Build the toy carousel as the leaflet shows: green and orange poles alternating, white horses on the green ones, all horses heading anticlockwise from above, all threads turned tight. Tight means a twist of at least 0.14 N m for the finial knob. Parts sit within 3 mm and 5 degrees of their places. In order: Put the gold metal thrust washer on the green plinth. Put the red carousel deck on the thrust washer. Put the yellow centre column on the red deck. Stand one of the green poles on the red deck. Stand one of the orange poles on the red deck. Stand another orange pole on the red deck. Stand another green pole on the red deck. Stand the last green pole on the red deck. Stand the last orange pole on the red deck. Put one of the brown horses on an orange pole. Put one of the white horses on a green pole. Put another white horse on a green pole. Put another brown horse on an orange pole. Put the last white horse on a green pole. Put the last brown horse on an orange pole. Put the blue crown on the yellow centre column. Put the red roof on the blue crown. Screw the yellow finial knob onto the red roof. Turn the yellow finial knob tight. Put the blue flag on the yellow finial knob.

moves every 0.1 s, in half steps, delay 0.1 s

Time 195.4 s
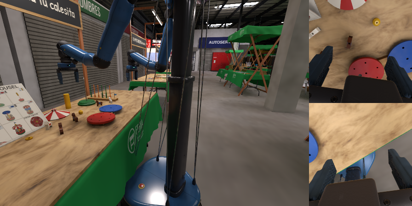C517 R448542584500600500558500581094e512509545 L353536495500600500558500581094e424498465

hold
R508508507500502500500 L498500487501498503500
R516520519500508500500 L494502471504496505500
R534528537500516500500 L489504444508492510500
R553532555500522500500 L483504420511486516460
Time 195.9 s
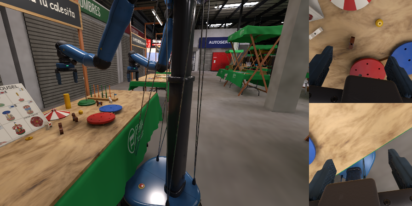C517 R450545587500600500562500579094e514509545 L352536491497600502556500583094e426499463

R567532566500528500500 L479506403513482522460
R574528570502530501500 L477506395514480527460
R581526567502532501500 L477506395515478530500
R587524564501532498500 L475504394513478529500
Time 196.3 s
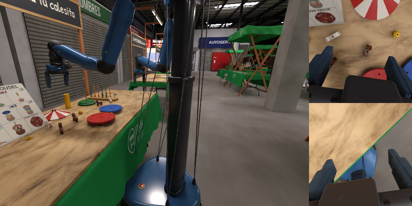C517 R467553604499600499579501561094e520510546 L347538466476596512542500591079e437506450

R592522560501532498500 L475504394512476531473
R594522557501534498500 L473504393511476532500
R598520550501534498500 L474504391509478531500
R601518542501534498500 L474504391507478530500
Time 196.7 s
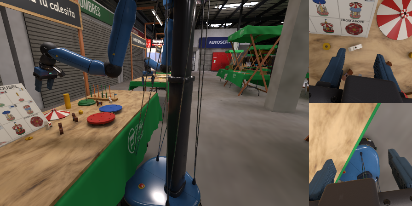C517 R488558617500600499592500539094e524510547 L342539442452587513526499597052e447509443

R603518534501534498500 L477504395506478529500
R605518528501534498500 L481504404503480525500
R609518521501534498500 L484502422502486520500
R609516517501534498500 L488502446501490514500
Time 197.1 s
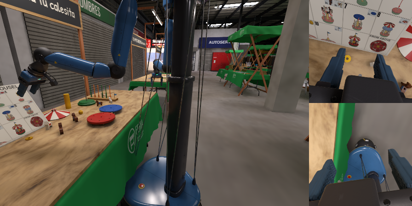C517 R511562623500600499599500514094e528510546 L338539421435576508512499599052e451509440

R609516509501534498500 L493500470
R609516501501534498500 L497500489501498503500
R609514493501534498500
R610514487501534498500
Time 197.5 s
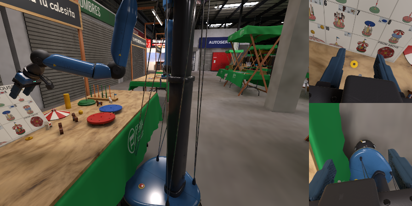C517 R535566624500600500599500488094e532511545 L337539417432573507510499600052e451509440

R608514479501534498500
R606514471500536500500
R603514464500536500500
R603514457499536497500
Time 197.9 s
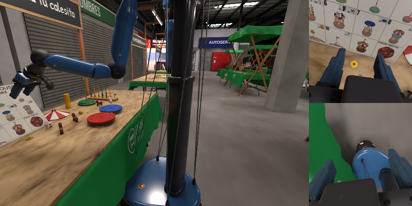C517 R556568619499600500594501465094e533511543 L337539417432573507510500600052e451509440

R600512450499534497500
R595512443499534497500
R587512440499534497500
R577512442499532497500
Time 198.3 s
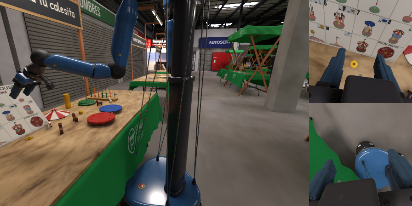C517 R579572607500600500579500439094e535511540 L337539417432573507510500600052e451509440

R560508450500526500500
R541506464500518500500
R522502478499510497500 L500500500
R508500491
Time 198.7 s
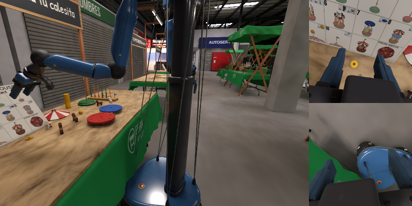C517 R589573598500600500570501428094e536511539 L337539417432573507510500600052e451509440

hold
hold
R502500501
R502506501e502506501 L500506500e502506501
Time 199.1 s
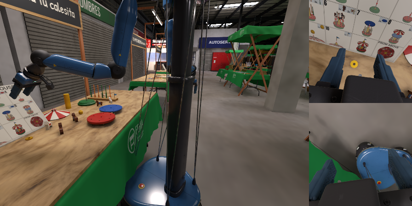C517 R589573598500600500570500428094e536511539 L337540417432573507510500600052e451509440

R500516500e502516501 L500516500e500518500
R500526500e500528500 L500528500e500528500
R500536500e502536501 L500536500e502536501
R500544500e502540501 L500544500e502540501
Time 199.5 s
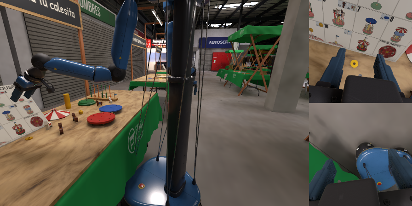C517 R589579598500600500570500428094e536516539 L337546417432573507510500600052e451515440

R500550500e502540501 L500550500e502542501
R500548500e502540501 L500548500e502540501
R500538500e500540500 L500538500e500540500
R500536500e500540500 L501536498e500540500
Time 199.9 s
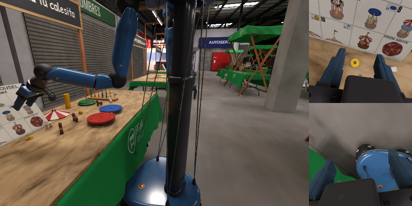C517 R589590598500600500570500428094e536525539 L337556417432573507510500600052e451524440

R500540500e500540500 L501538498e500540500
R500542500e502540501 L500542500e502540501
R500538500e500540500 L500540500e500540500
R500538500e500540500 L500540500e502540501
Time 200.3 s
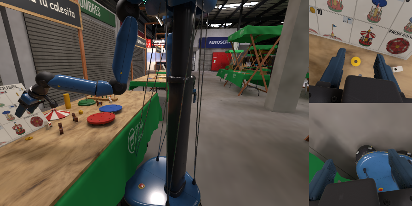C517 R589599598500600500570500428094e536534539 L337565417432573507510500600052e451533440

R500538500e500540500 L500536500e500540500
R500538500e502540501 L500538500e500540500
R500538500e502540501 L500540500e500540500
R500540500e500540500 L500540500e502540501
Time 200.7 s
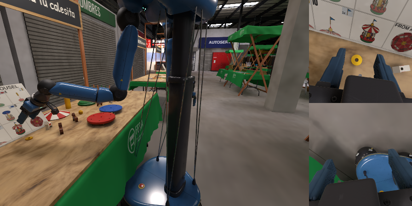C517 R589607598500600500570500428094e536543539 L337574417432573507510500600052e451542440

R500538500e500540500 L500538500e502540501
R500538500e500540500 L500538500e500540500
R500540500e502540501 L500540500e502540501
R500540500e502540501 L500538500e502540501
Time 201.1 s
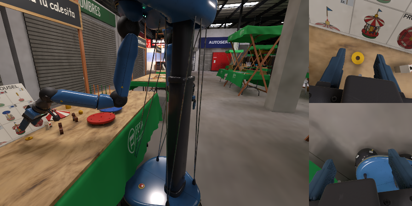C517 R589615598500600500570500428094e536550539 L337581417432573507510500600052e451548440

R500538500e500540500 L502538501e502540501
R500532500e500540500 L500534500e500540500
R501524498e500538500 L500524500e498538499
R501514498e500524500 L500512500e498524499
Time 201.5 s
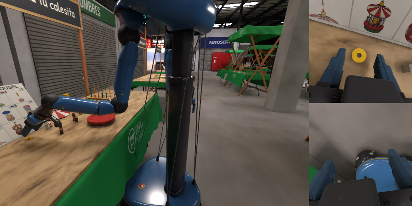C517 R589623598500600500570500428094e536561539 L337590417432573507510500600052e451559440

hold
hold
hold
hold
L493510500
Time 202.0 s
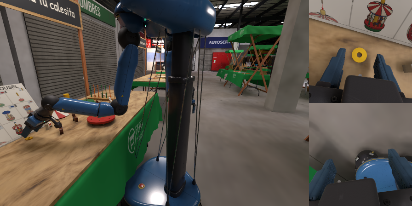C517 R589624598500600500570500428094e536562539 L337590417432573507510500600052e451560440

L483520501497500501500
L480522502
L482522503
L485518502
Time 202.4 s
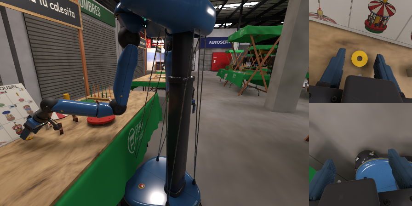C517 R589624598500600500570500428094e536562539 L333594418432573506510501600052e448560439

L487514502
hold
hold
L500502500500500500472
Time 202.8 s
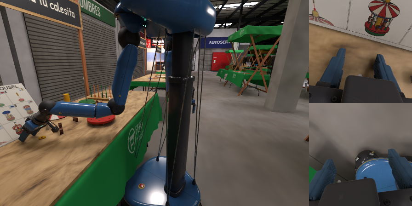C517 R589624598500600500570500428094e536562539 L331597418432573506510501600052e447559439

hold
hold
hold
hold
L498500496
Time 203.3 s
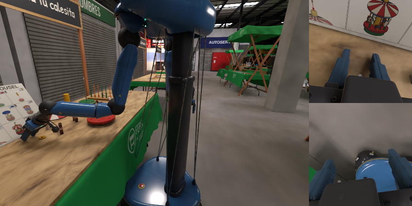C517 R590624598500600500570500428094e536562539 L332597418432573507510500599024e447559439

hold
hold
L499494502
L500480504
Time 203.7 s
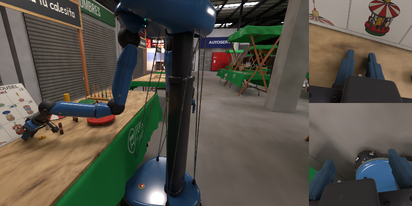C517 R589624598500600500570500428094e536562539 L331597418432573506510501600024e447559439

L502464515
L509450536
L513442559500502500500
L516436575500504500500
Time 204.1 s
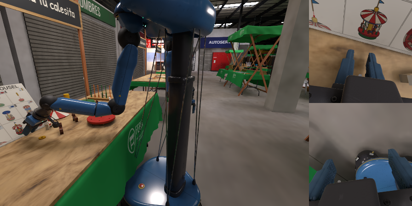C517 R589624598500600500570500428094e536562539 L332588424432573506510501599024e449560441

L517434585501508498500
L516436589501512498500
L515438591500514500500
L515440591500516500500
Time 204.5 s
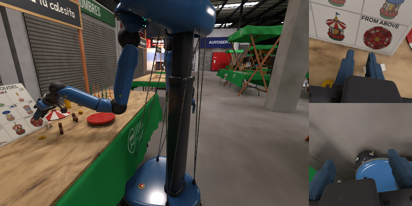C517 R589624598500600500570500428094e536562539 L336575440433573510515501599024e449560443

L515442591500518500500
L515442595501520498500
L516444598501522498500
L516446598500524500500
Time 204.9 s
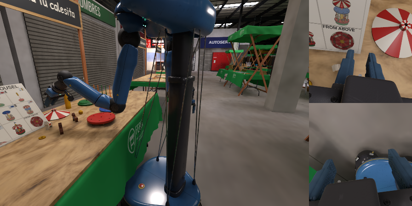C517 R589624598500600500570500428094e536562539 L339560463435574519530501595024e444559448

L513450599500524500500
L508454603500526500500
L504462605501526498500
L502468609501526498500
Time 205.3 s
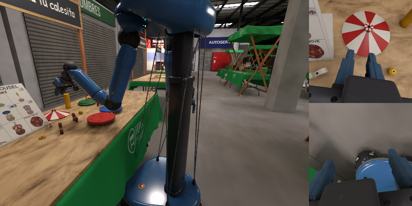C517 R589624598500600500570500428094e536562539 L342550486440574531547501588024e436556454

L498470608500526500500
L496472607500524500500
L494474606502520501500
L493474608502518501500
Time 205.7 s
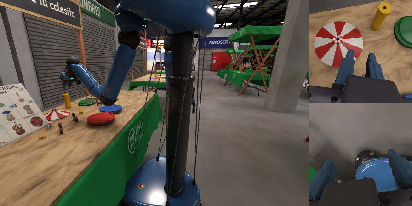C517 R589624598500600500570500428094e536562539 L341544507446574540561501579024e430552461

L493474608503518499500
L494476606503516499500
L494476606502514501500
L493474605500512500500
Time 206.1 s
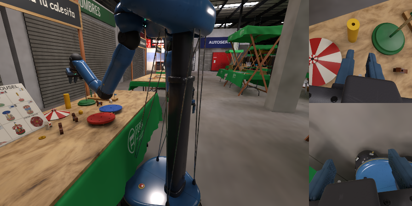C517 R589624598500600500570500428094e536562539 L339538534453574548572500570024e420543475

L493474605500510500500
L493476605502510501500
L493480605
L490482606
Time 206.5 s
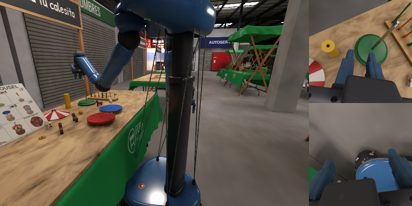C517 R589624598500600500570500428094e536562539 L337533557457574552577500564024e415532488

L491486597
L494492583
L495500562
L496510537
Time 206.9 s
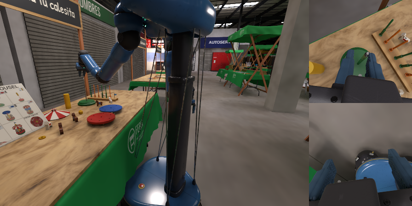C517 R589624598500600500570500428094e536562539 L335531578457574552577500564024e413521498

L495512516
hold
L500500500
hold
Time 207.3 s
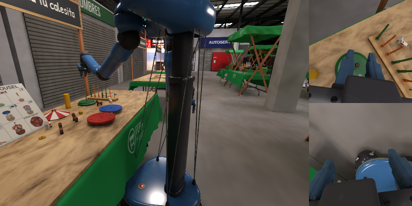C517 R589624598500600500570500428094e536562539 L335532582456573552577500564024e413520499

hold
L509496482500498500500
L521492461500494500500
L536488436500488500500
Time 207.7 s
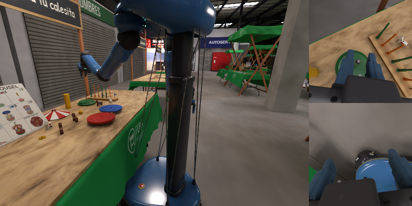C517 R589624598500600500570500428094e536562539 L337532578455573551576500565024e415524497

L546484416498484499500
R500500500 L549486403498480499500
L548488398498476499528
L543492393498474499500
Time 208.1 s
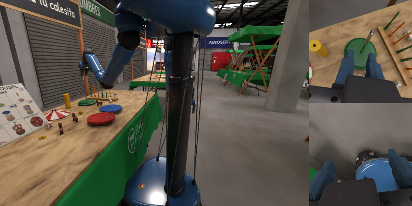C517 R589624598500600500570500428094e536562539 L348528558448574544565500576024e423537489

L537496392498474499500
L529502387498472499500
L521506384498470499500
L512516383498470499500
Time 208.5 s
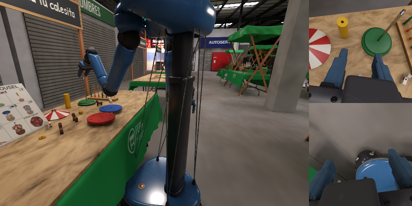C517 R589624598500600500570500428094e536562539 L355528533441574532548501588052e429546480

L500524383500470500500
L490532384500470500500
L485538388500472500500
L482544391500474500500
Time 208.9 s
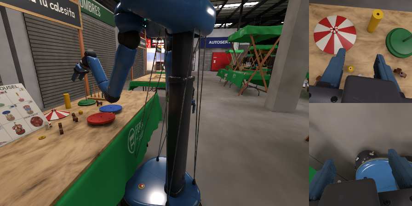C517 R589624598500600500570500428094e536562539 L355534511435574521531500595052e433551471

L482548394500476500500
L483552396499478502500
L486554398499482502500
L490556401500488500500
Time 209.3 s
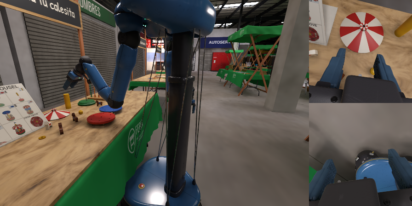C517 R589624598500600500570500428094e536562539 L351547485432573509513500599052e444558456

L493556403500494500500
L498556403
L502558403
L504558404
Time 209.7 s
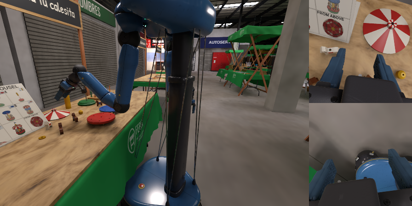C517 R589624598500600500570500428094e536562539 L350559464432573507510500599052e455561448

L504558404
L506560405
L507560406
L507560406
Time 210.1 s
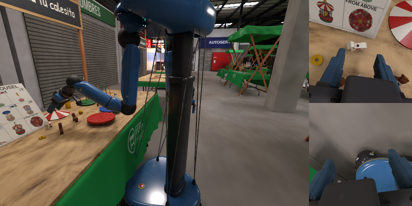C517 R589624598500600500570500428094e536562539 L352573443432573507510500599052e464562445

L506562408
L505560414
L502556427
L499546448
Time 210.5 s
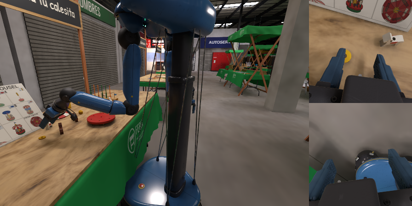C517 R589624598500600500570500428094e536562539 L353584426432573508510499599052e466562445

L495532469
L495516485
hold
hold
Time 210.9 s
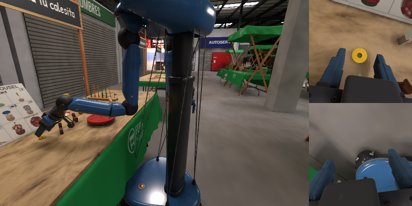C517 R589624598500600500570500428094e536562539 L352590420432573507510500599052e465562444

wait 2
L492510502
L485518502
L482520503
L484520504
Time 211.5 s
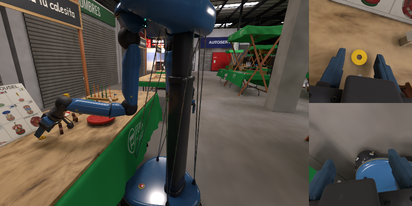C517 R589624598500600500570500428094e536562539 L351592420432573507510500599052e464562444

L486516503
L490512501
L494506499
L498502499
